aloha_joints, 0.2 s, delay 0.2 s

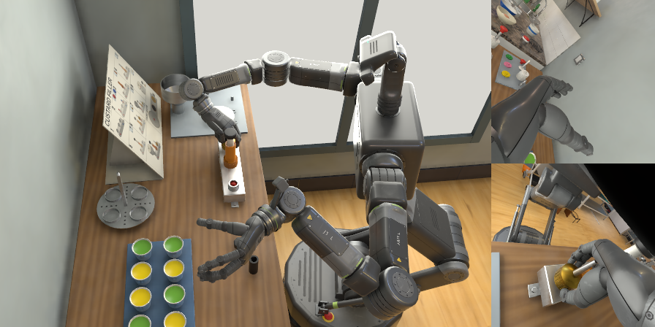R joints 94 13 -87 45 129 -112 -113, 506 -83 66, -13 8 -99, -89 44 15, 44, tips 15 17 124, 24 76 125, 6 76 126, -10 41 66, -21 39 59. L joints 3 91 29 119 18 -81 159, 477 560 398, 98 19 2, 19 -98 3, 96, tips 15 12 123, 21 -106 124, 4 -106 125, -13 -107 122, -28 -104 102. Torso joints 228. Base. Camera 342 1149 1302, 6 -68 -73, -99 -10 1
[0.052, 1.582, 0.508, 2.084, 0.313, -1.411, 2.780, 1.00, 0.015, 0.012, 0.123, 0.021, -0.106, 0.124, 0.004, -0.106, 0.125, -0.013, -0.107, 0.122, -0.028, -0.104, 0.102, 1.642, 0.226, -1.527, 0.792, 2.247, -1.949, -1.977, 0.46, 0.015, 0.017, 0.124, 0.024, 0.076, 0.125, 0.006, 0.076, 0.126, -0.010, 0.041, 0.066, -0.021, 0.039, 0.059, 0.228, 0.000, 0.000, 0.000]

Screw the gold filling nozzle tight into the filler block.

[0.054, 1.586, 0.510, 2.084, 0.316, -1.412, 2.781, 1.00, 0.015, 0.012, 0.123, 0.021, -0.106, 0.124, 0.004, -0.106, 0.125, -0.013, -0.107, 0.122, -0.028, -0.104, 0.102, 1.668, 0.215, -1.585, 0.785, 2.272, -1.949, -2.009, 0.28, 0.016, 0.028, 0.123, 0.023, 0.070, 0.125, 0.006, 0.069, 0.124, -0.010, 0.041, 0.064, -0.021, 0.039, 0.058, 0.227, 0.000, 0.000, 0.000]
